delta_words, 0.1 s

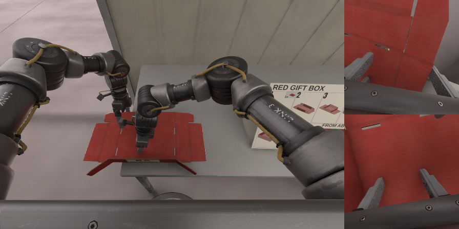R -145 630 286, -26 97 -1, -4 0 100, 72. L -238 622 413, 0 94 -34, 1 34 94, 110. Base. Head 0 55. Camera 1447, 0 82 57, 100 0 0

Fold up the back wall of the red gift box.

R down 8 tipaway 0 open 1 L up 10 near 2 tipaway 0 B500500500
